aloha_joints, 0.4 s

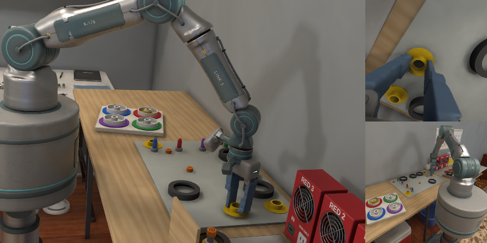R joints 30 60 83 1 37 -55, 577 -296 28, 0 0 -100, -40 92 0, 34. Torso joints 269. Base. Camera 40 -1373 676, 30 89 -33, 95 -28 11
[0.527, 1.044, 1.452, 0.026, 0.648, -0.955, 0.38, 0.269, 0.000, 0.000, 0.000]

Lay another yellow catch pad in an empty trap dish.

[0.476, 0.886, 1.598, 0.025, 0.658, -0.904, 0.27, 0.269, 0.000, 0.000, 0.000]
